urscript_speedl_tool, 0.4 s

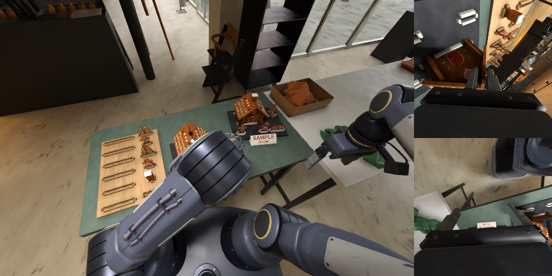R 361 419 215, 0 100 0, -99 0 -12, 110. L -70 595 380, -73 58 36, -67 -71 -23, 22. Base. Camera 1538, 0 81 59, 100 0 0

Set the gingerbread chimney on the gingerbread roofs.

speedl(in_tool([0.001, 0.000, 0.000, 0.00, 0.00, 0.00]), a=5) # right
rq_move(0) # right
speedl(in_tool([-0.015, 0.027, -0.091, 0.09, 0.06, -0.20]), a=5) # left
rq_move(156) # left
set_base([0.000, 0.000, 0.000])
